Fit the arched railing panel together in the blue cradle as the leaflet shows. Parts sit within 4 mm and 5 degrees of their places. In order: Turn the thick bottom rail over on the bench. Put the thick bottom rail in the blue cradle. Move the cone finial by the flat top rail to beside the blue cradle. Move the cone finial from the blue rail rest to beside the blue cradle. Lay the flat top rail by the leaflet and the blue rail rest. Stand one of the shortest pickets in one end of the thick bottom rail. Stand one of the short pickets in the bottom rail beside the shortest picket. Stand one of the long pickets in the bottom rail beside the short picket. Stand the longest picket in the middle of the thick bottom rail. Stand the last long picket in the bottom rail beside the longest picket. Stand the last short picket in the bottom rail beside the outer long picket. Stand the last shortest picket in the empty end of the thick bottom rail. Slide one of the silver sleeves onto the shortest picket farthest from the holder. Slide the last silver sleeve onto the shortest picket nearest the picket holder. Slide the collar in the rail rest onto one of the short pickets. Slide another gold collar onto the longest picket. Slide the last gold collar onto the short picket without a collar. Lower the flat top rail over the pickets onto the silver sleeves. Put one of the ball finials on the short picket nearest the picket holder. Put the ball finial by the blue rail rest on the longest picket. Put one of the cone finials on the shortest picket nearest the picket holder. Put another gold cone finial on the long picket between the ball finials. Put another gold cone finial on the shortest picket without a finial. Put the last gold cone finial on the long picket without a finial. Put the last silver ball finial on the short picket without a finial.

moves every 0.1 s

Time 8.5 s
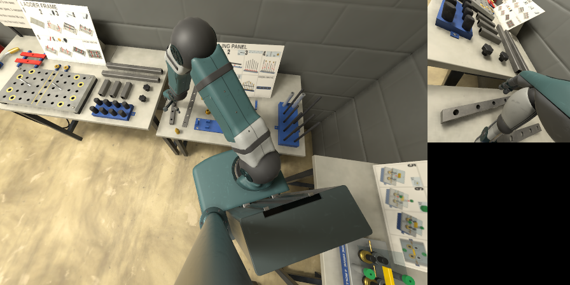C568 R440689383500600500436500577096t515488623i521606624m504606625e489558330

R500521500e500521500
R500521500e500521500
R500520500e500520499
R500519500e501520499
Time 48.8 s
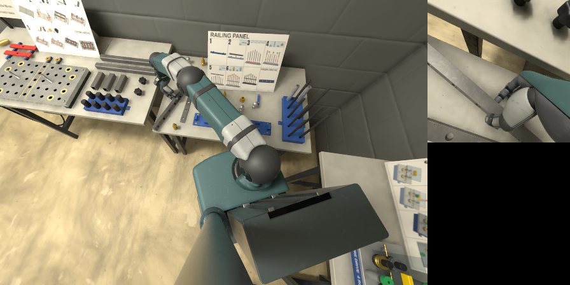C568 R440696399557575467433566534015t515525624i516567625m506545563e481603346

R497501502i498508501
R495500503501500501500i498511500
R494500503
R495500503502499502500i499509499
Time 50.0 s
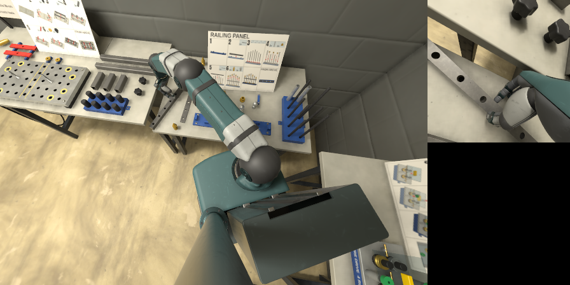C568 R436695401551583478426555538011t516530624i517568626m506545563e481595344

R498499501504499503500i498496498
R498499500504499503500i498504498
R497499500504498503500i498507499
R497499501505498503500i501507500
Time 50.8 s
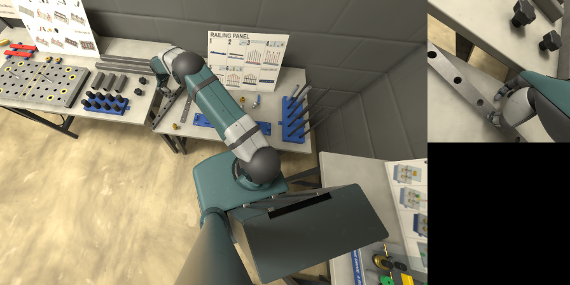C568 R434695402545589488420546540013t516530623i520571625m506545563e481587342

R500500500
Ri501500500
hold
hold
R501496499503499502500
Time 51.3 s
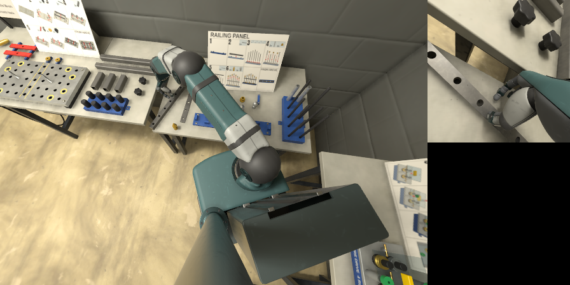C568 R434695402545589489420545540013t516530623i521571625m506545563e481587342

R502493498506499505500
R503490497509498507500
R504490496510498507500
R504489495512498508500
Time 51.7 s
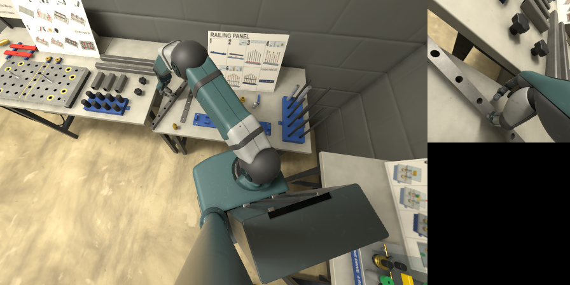C568 R435692402536593502416532543013t516530623i521571625m506545563e484577339

R504488492513498510500
R505487485514499512500
R505489479514500513500
R505491478512500511500
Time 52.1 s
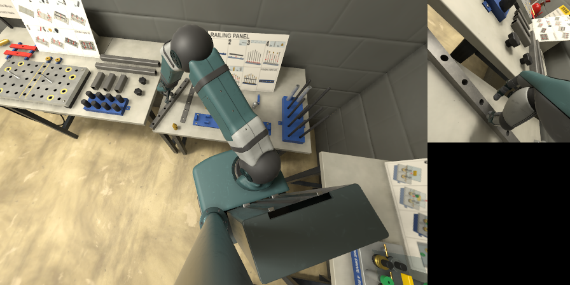C568 R436687397522596519412511546013t516530623i521571625m506545563e487565334

R503494481509500509500
R501497489
R501499496501500502500
hold
hold
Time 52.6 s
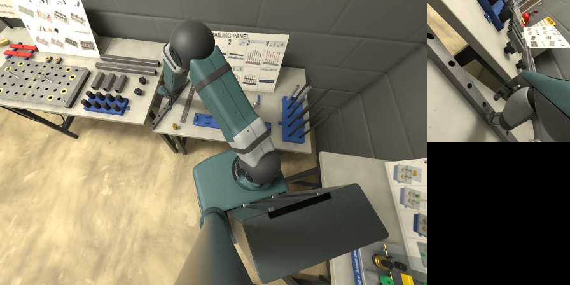C568 R436685392514595526412500547013t516530623i521571625m506545563e488561331

R500500500500500500500
Rt500496501i500505501m500498504
Rt499484503i501513502m499497521
Rt499469502i502526501m498515550
Rt500466500i502526499m499548556
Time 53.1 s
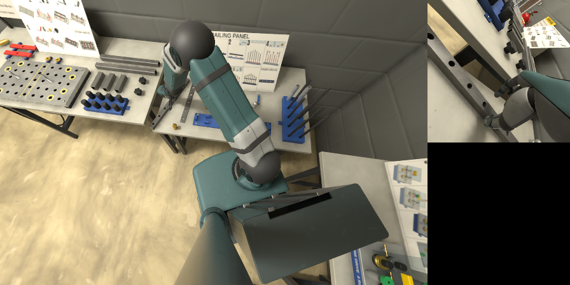C568 R436685392514595526412500547024t515521626i522580627m506540576e488561331

Rt501475497m501557539
Rt500484497i501510497
Rm501520501
Rm500513500
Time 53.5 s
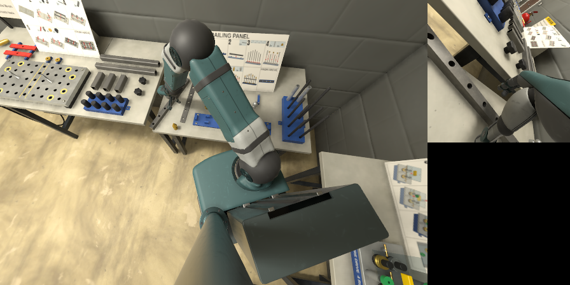C568 R436686392514595526412500547096t515489623i523604625m506597625e488561331

Rm500509500
Rt500513502i500491501m500489500
R499501501t500517502i500487501m500489500
R498502501t500515501i500488500m500489500
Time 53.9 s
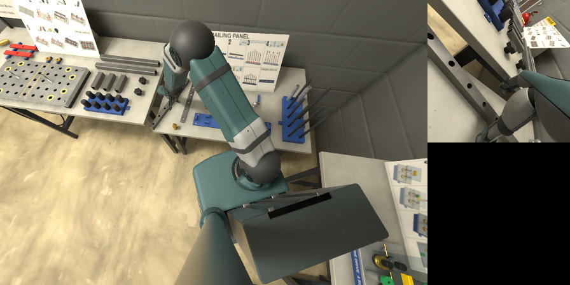C568 R436686392514595526412500547083t515498625i523596626m506595626e488561331

R497502501t500510500i500491500m500488500
R498501501t500510500i500490500m500488500
R498501501t500511500i500489500m500488500
R498502501t500503500i500490500m500495500
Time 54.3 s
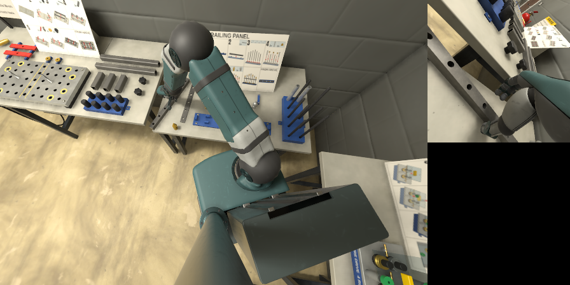C568 R435686393514595526412500547060t515509625i523585626m506583626e487562331

R498502501t500502500i500496500m500496500
R498502501t500502500i500497500
R498502501
R498502501t500499500
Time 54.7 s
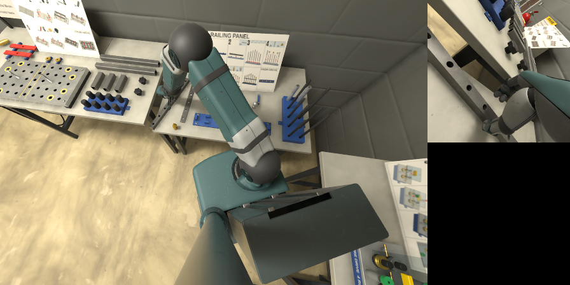C568 R434687393514596526412500547049t515514625i523578626m506578626e486563332

R498501501t500503499i500497499m500497499
R497501501t500502500i501500500m501500500
R497501501i500501500
R498502501500499500500m500501500
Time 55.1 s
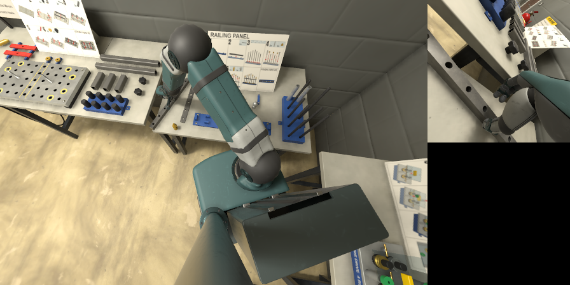C568 R433688394514596526412500547046t515516625i524577625m506577625e486564332

hold
R500500500500500500500
hold
hold
R500511500t500502500i500499500
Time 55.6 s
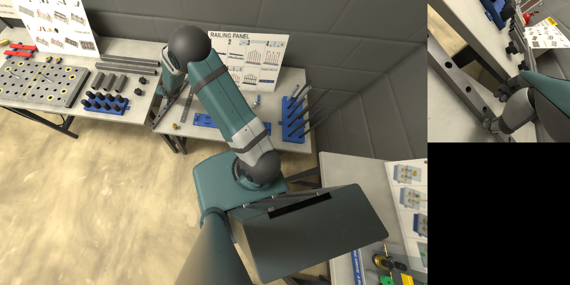C568 R433688394514595526411500546046t515516625i523578625m506578625e486564332

R500522500t500506499i500497500m500498500
R500527500t500502500
R500523500t500506499i500497500m500497500
R500514500t500499500i500499500m500499500
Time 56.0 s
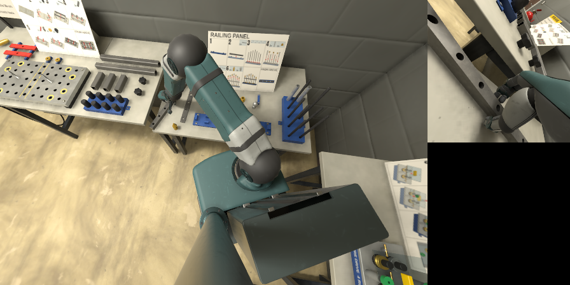C568 R433698394514596526411500546039t515521624i523574625m506575625e483571335

R500506500
Ri501501500
R501502500i501502500
Rt500505500i501496500m500495500
Rt500505500
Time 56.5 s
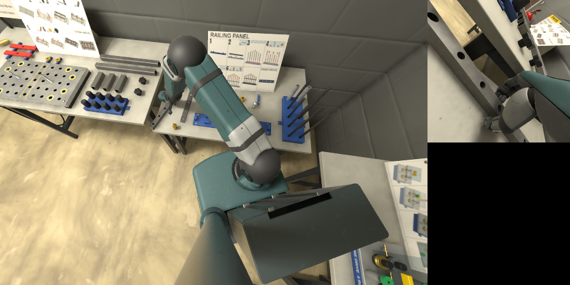C568 R433698394513595527411499546039t515520624i523574625m506574625e483572336

Rt500505500m500495500
Rt500504500i500495500m500495500
Rt500504500m500495500
Rt500504500i500495500m500495500
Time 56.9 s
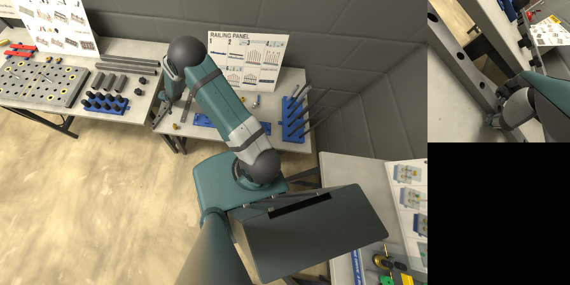C568 R433698394513595527411499546028t515525624i524570625m506567625e483572336

Rt500499500i500495500m500495500
Rt500499500i500495500m500495500
Ri500494500m500495500
Ri500494500m500501500
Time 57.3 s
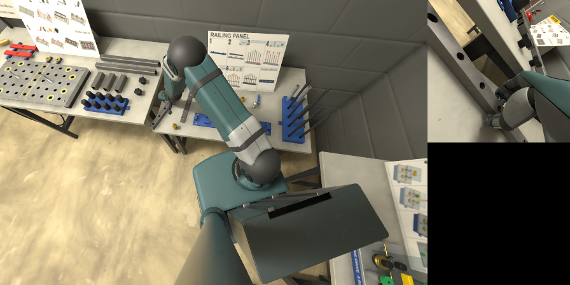C568 R433698394513595527411499546025t515525625i524566626m506563626e483572335

Ri500494500
Ri500494500
Rt500502499i500498499m500499499
Rt501514497i499493498m500493498
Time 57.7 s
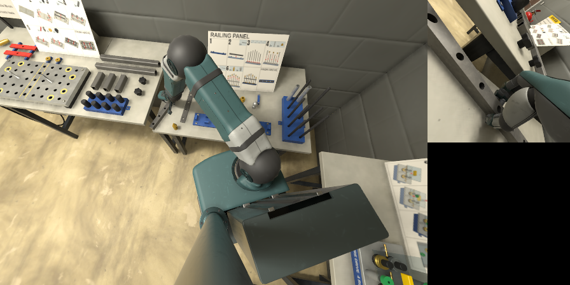C568 R433698394513595527411499546024t515525624i524563626m506564625e483572336

Rt502525492i498487495m500488495
Rt503532488i498482493m499485493
Rm499485493
hold
Rt503531488
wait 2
R502500499
R502497499
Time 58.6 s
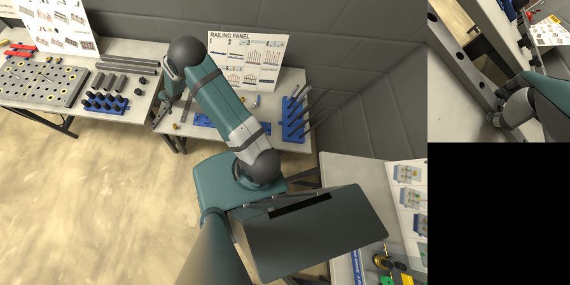C568 R433698394513595527412499547019t516528624i525562625m507562625e483571336

R502494499
R502491499
R501489499
R500486500
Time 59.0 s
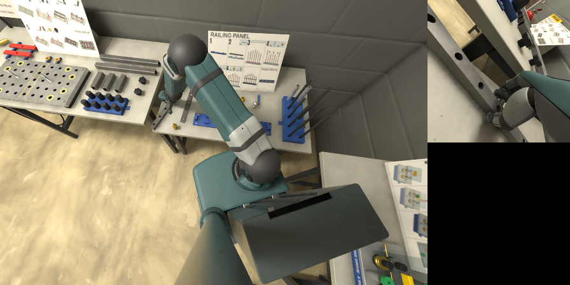C568 R434697393514596526411501546019t516528624i525562625m507562625e484570335

R500487500
hold
R500489498
hold
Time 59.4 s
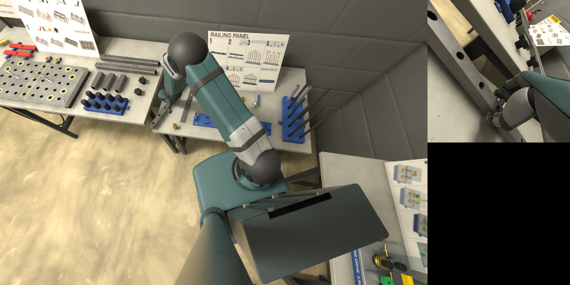C568 R434695393514596526411500546019t516528624i526562625m507562625e484569334

R500490499
hold
R501491500
R502488499
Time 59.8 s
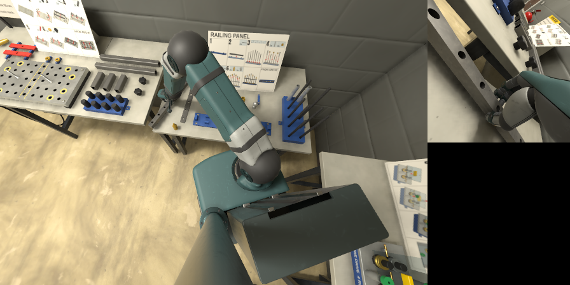C568 R434694393514596526411500546019t517528624i526562625m507562625e485568333

R503483498
R504481497
R505478497
R505475497500501500500
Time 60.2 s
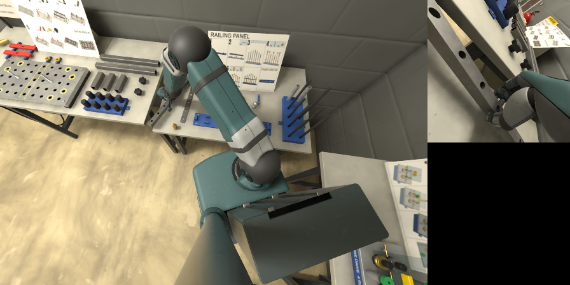C568 R435689392514595526411500546019t517528624i526562625m507562625e486564332

R505473497
R506474497
R505477497
R505480498
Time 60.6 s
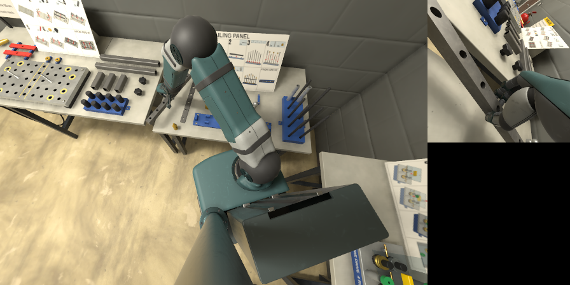C568 R437681392514595526412500547019t517528624i526562625m507562625e490557329

R503483498
R503486499
R502490498
hold
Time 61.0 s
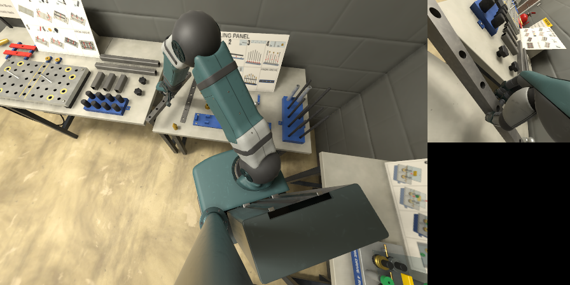C568 R438678391514595526412500547019t517528624i526562625m507562625e491555327

hold
hold
hold
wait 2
R502493499
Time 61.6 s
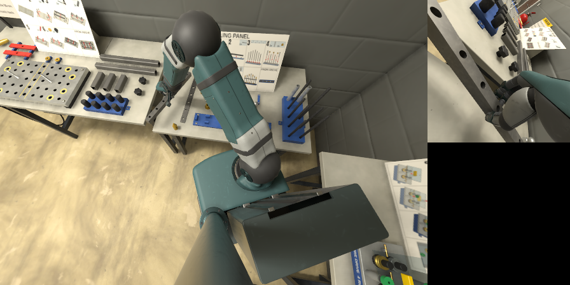C568 R438678391514595526412500547019t517528624i526562625m507562625e491555327

hold
hold
hold
R500491498
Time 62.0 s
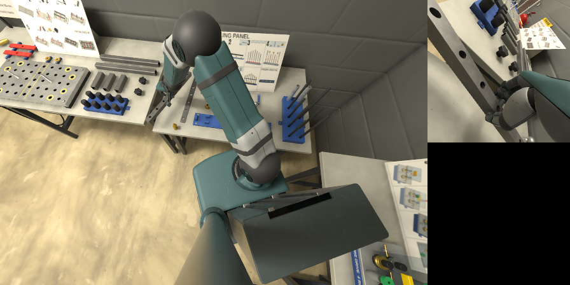C568 R438677391514595526412500547019t517528624i526562625m507562625e491555327

R499488496
R497483494500499500500
R496481492500498500500
R495476490500498500500
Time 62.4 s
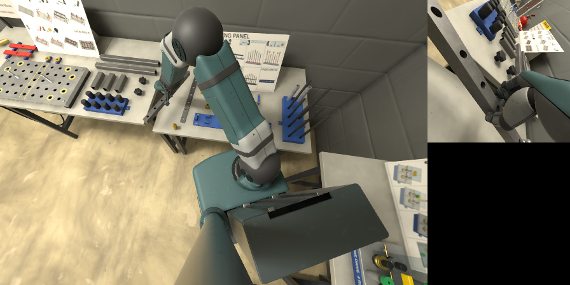C568 R436673389514595526411500546019t517528624i526562625m507562625e492552325

R495474488500498500500
R494471487500498500500
R494471487500497500500
R494471488500497500500
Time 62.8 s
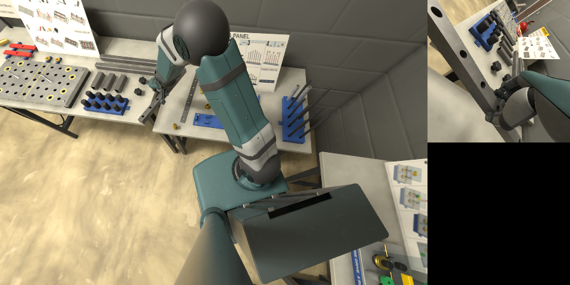C568 R434663384513595527410500543019t517528624i526562625m507562625e495546319

R494472487500497500500
R493471487500497500500
R493471487
R494471487500498500500
